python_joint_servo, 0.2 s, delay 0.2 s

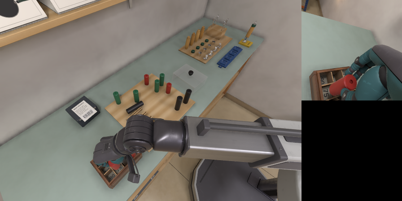R joints -39 95 160 4 -59 -5, 611 488 1026, -2 -1 -100, 72 69 -2, 22, tips 15 28 122, 24 65 123, 6 65 123, -8 29 64, -17 31 56. Torso joints 676. Base. Camera 438 480 1538, 39 -43 -81, -74 -67 0
arm.servo_j([-0.680, 1.654, 0.160, 0.062, -1.034, -0.095])
arm.gripper.move(0.022)
arm.move_thumb(0.015, 0.028, 0.122)
arm.move_index(0.024, 0.065, 0.123)
arm.move_middle(0.006, 0.065, 0.123)
arm.move_ring(-0.008, 0.029, 0.064)
arm.move_little(-0.017, 0.031, 0.056)
torso.move(0.676)
base.move(0.000, 0.000, 0.000)

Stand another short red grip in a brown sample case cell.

arm.servo_j([-0.679, 1.595, 0.159, 0.067, -0.978, -0.099])
arm.gripper.move(0.007)
arm.move_thumb(0.017, 0.042, 0.117)
arm.move_index(0.023, 0.058, 0.121)
arm.move_middle(0.006, 0.058, 0.120)
arm.move_ring(-0.008, 0.029, 0.063)
